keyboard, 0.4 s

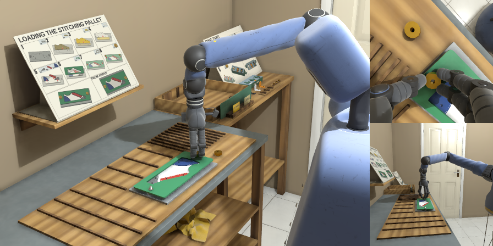R 15 769 1543, 0 100 0, 11 0 -99, 17, tips 0 -20 176, 15 18 177, -15 20 178. Base. Camera 826, -1 39 92, 100 3 0

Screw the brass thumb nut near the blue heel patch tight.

> d2 s1 e42 x15
